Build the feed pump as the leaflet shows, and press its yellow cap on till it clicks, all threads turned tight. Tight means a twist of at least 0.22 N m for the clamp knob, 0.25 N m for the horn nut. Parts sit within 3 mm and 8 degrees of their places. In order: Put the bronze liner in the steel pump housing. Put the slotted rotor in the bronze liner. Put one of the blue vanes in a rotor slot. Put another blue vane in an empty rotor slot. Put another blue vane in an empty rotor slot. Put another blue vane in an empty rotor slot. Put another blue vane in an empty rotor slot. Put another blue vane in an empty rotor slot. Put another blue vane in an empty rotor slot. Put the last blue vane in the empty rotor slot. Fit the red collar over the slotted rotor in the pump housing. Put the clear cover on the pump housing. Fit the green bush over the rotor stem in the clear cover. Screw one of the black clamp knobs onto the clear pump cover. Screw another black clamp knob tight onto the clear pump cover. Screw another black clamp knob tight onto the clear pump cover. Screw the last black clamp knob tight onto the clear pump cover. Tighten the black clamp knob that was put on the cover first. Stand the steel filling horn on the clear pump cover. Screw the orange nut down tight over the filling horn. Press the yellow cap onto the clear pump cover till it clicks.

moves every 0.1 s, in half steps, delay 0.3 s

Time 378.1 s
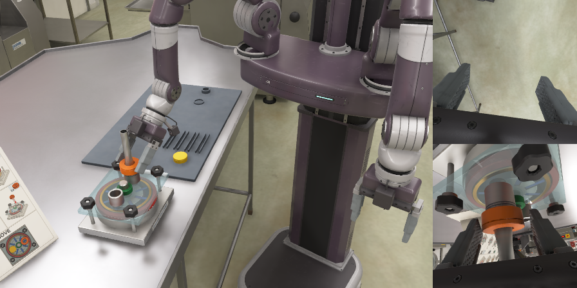C534 R434668484459571443581500441068e473559522 L576657412500600501580500440094e584536440

R500496500498420500500
R502498500498420500500
R504498502500422502500
R506498503500422500500
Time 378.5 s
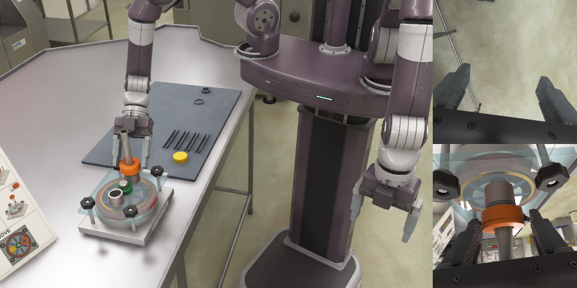C534 R435668484497571430600500496068e461561531 L575657412500600500580500440094e584536440

R507498505500422500500
R507500505500422500500
R507500505500422500500
R507500505500422500500
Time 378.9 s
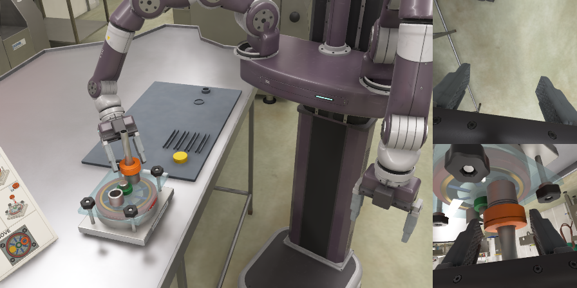C534 R435667484537570439585500552068e453569531 L575657412500600500580500440094e584536440

R505500505500424500500
R505498505500432500500
R505498505500458500500
hold
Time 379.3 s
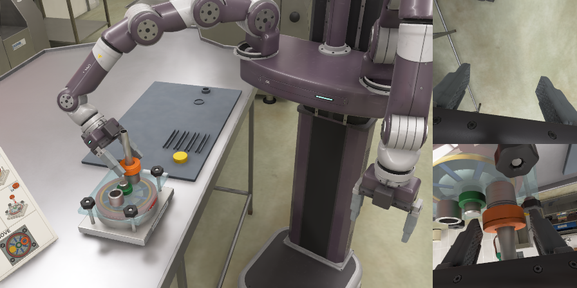C534 R436668485565570471542500591068e450583523 L575657412500600500580500440094e584536440

R504498501498498500500
R504498501
hold
hold
